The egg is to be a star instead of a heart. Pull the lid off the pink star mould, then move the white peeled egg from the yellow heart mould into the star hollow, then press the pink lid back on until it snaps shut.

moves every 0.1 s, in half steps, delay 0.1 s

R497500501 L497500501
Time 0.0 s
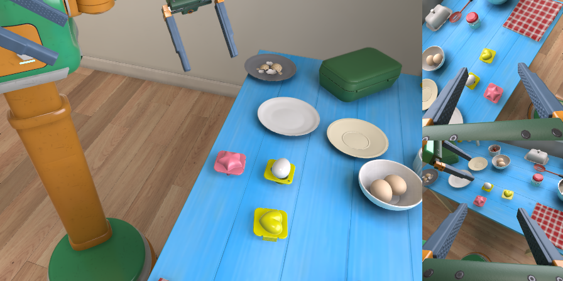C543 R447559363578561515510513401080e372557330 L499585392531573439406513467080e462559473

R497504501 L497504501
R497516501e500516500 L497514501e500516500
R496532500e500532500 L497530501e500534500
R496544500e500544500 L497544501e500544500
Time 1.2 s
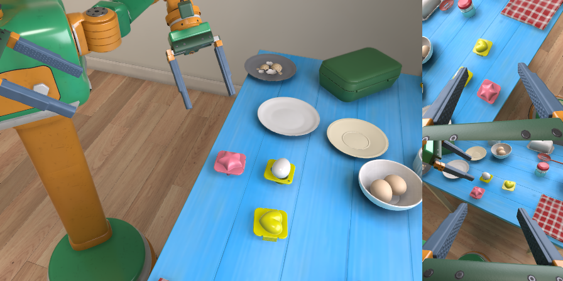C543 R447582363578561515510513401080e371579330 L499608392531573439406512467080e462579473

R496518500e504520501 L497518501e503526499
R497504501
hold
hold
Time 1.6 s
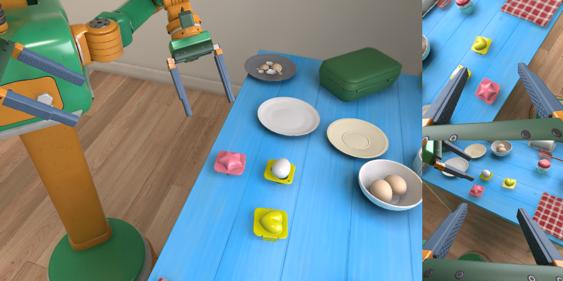C543 R447585363578561515510513401080e372583330 L499611392531573439406512467080e462585473

hold
R499512497500502496500 L500504504503498503500
R501526492499502491497 L503510510509494505500
R506546485497504486500 L505518515515490510500
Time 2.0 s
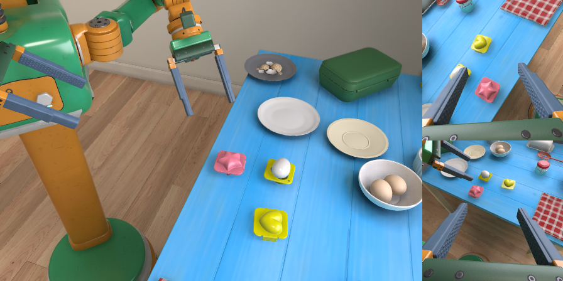C543 R447587363579559515509512401080e371584330 L499612393531574441407511466080e463585473

R509564478495508479500 L507524520521486517500
R511578472495508474500 L508528523524484520500
R512586470496508473495 L510530525525482518500
R512590470496510471500 L510530525525482518500
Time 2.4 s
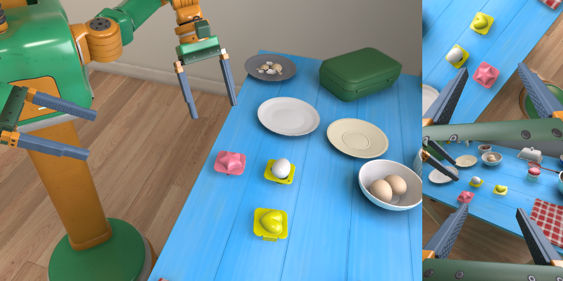C543 R450603357590543508506507400072e360607332 L502618398525588459410505456080e469578469

R512590470495510470500 L510530525525482518500
R512592468495510470500 L510534525525482518500
R512592468494510472496 L511536521525484518500
R514592469494510472500 L510538519524484520500
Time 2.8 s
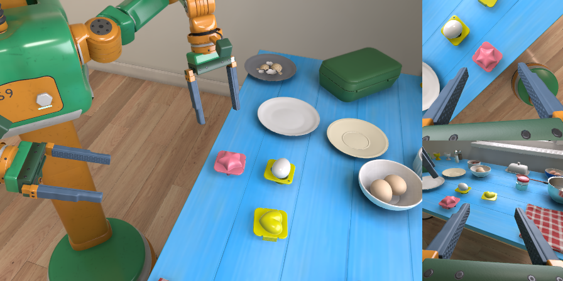C543 R453620352597524502501504400068e349623342 L504624402516596476415501447080e475575464

R520590471496510473500e492552564 L511542517525484518500
R527582476497510475500e518544548 L513552511524484516500
R531568480497510480500 L512558502520486514500
R529546486498506489500 L510546497513490510500
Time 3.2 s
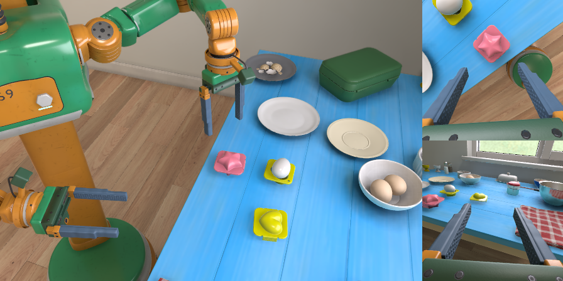C543 R458639347600504496496501400068e347634354 L507635405503600495422500437080e483576456

R521526491500504494500 L507530494507496505500
R508510497 L501514498
L497502501
hold
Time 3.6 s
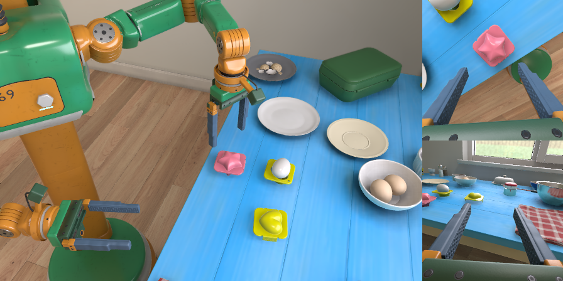C543 R462644346600500494494500400068e352635355 L508641404499600500424500435080e488579451

hold
hold
L498500499
hold
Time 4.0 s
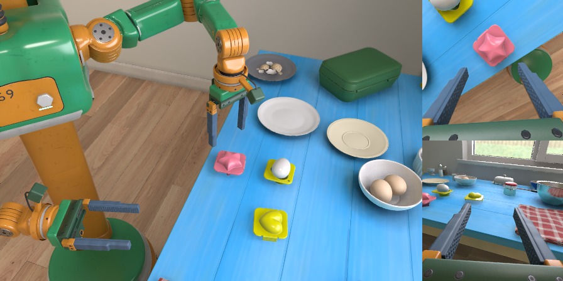C543 R462644346600500494494501400068e352635355 L509641404500600500424500435080e488579451

L496498500
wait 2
L497500501
hold
L498506499
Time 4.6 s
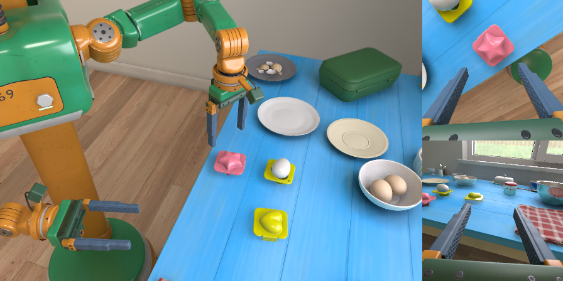C543 R462644346600500494494501400068e352635355 L508641404500600500424500435080e488579451

L501514496
L505530493500498500491
L507548488
L510556487
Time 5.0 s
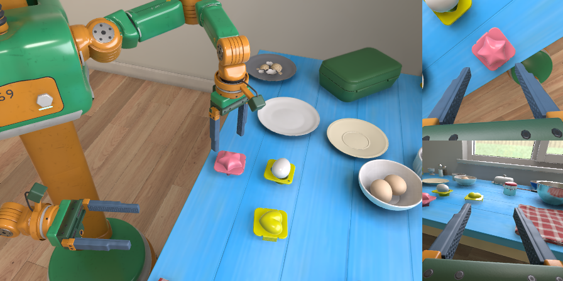C543 R462644346600500494494500400068e352635355 L509646403500600500425500434071e489580450

L508550490
R497498501498500499500 L505540493
L501526496
R497500501 L499516497499500497497
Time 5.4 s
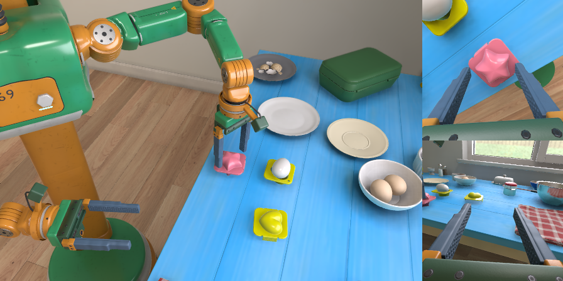C543 R462644346600500494494500400068e352635355 L511656401499600500424500434071e491584446

hold
hold
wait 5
L499498502
hold
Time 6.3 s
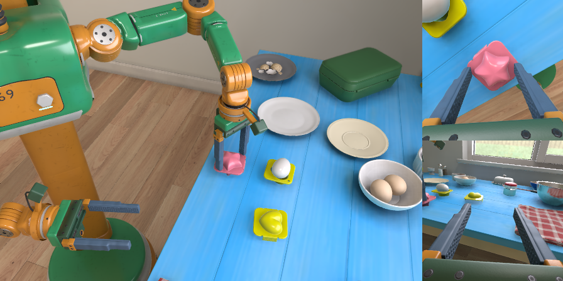C543 R462644346600500494494500400068e352635355 L511657400500600500424500434068e491585446

L497498501
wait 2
L497506501
L499512502
hold
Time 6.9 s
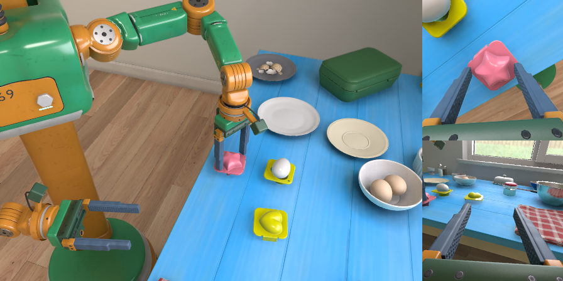C543 R462644346600500494494500400068e352635355 L511658400500600500425500434068e491585446

hold
L499506502502500501460
L499506502500500500460
L499506502500500500460
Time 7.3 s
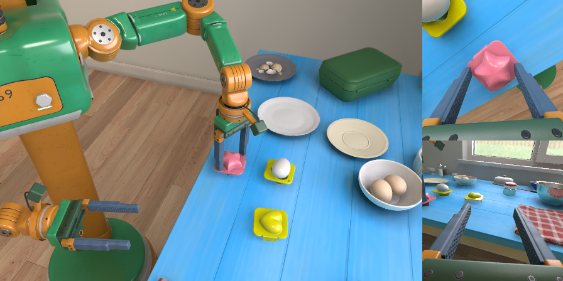C543 R462644346600500494494500400068e352635355 L511658400501600500425500434067e491585445

L497506501500500500490
L498506499500500500490
L500504500500502500490
L500498500
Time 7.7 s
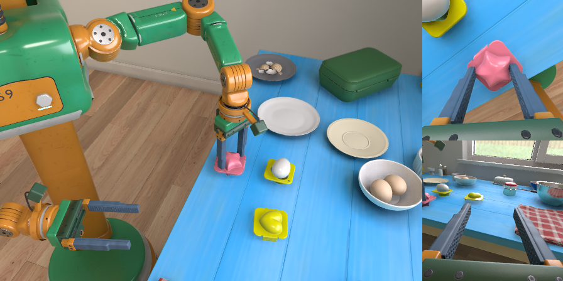C543 R462644346600500494494500400068e352635355 L511658401500600500425500434054e491585445

L503488499500500500500
L505476498
L505468498
L505464498
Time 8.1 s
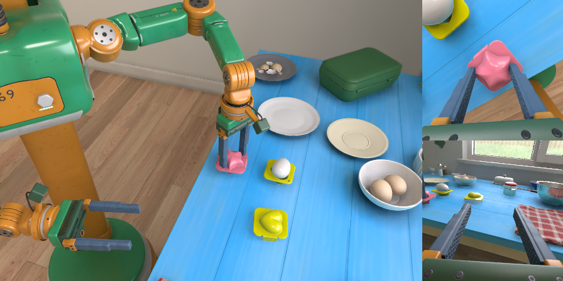C543 R463644346600500494494500400068e352635355 L513656400500600500424500435054e491585445

L507464498
L507464483500498500500
L503464458500496500500
L498468433501496498500
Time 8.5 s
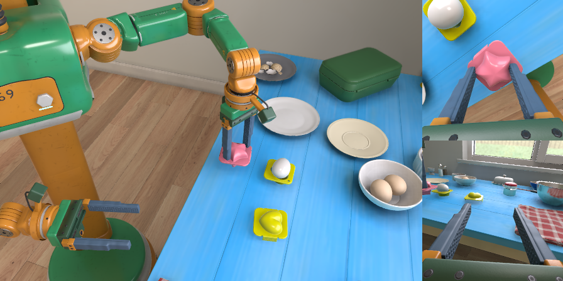C543 R462644346600500494494500400068e352635355 L514648398500600500425500434054e492586444

L491474413501494498500
L480478402498492499500
L467480402498492499500e505516410
L455484407498492499500e500496418
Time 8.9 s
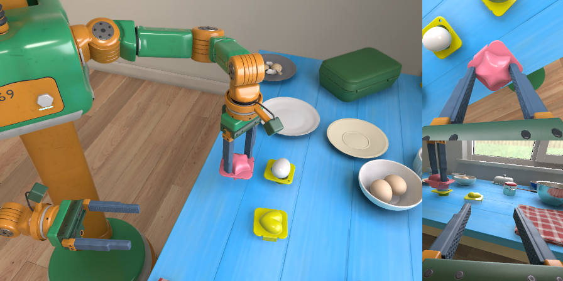C543 R462644345600500493493500400068e352635355 L512641378499600501428500430054e496596422

L444486412498492499500e495484425
R504498501 L436488415498492499500e489484429
R513496501 L431490419498492499500e484478430
R524496499 L432492426497494501500e480478434
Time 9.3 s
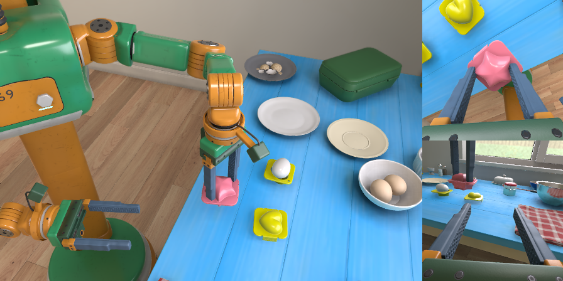C543 R463644346600500493493500400068e353636355 L502639362500600501432501427054e495593409

R533496498 L437492435497494501500e476484439
R534496500 L449494448497494501500e478486451
R530496501 L464498465e483488467
R519498501 L479498481
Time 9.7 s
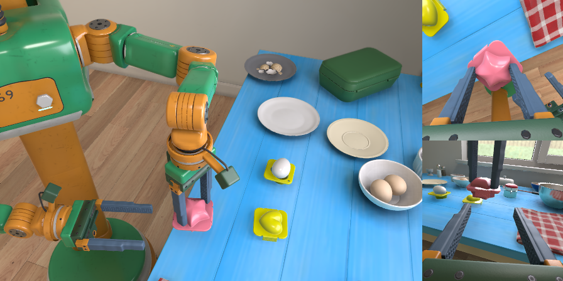C543 R470643345600500494494500400068e359636355 L489637347501600501436501424054e490589396

hold
L496500500
R497498501
hold
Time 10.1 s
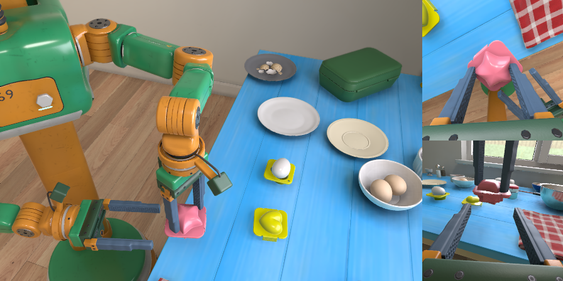C543 R473643345600500494494500400068e362636355 L487637345500600500436500423054e489588394

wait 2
R496498500
hold
R495500502
hold
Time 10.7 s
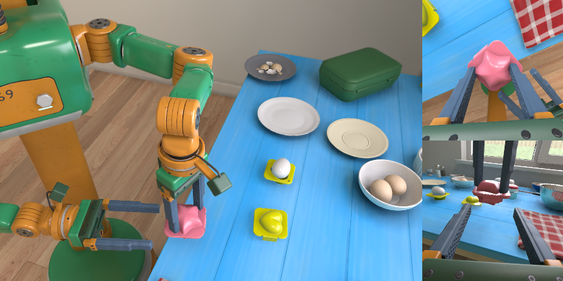C543 R472643345600500494494500400068e362635355 L487637345500600500436500423054e489588394

hold
R510500502502500501500
R523502502
R542504503503500499500
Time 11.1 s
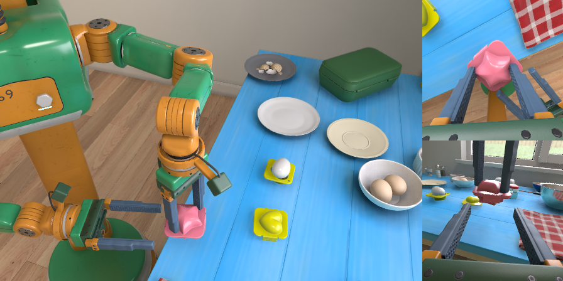C543 R474643345600500494494500400068e363636355 L487637345500600500436500423054e489588394

R556504500
R560502500
R555498498
R539496498
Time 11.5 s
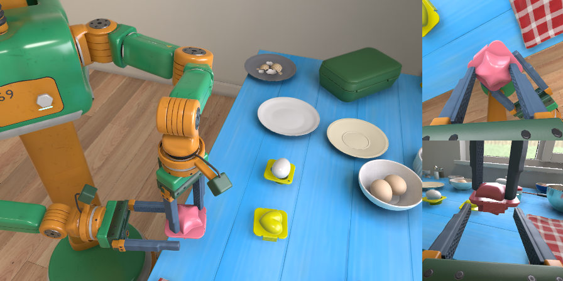C543 R488644345600499494494501400068e378632354 L487637345500600500436500423054e489588394

R524496499
R511498500
hold
hold
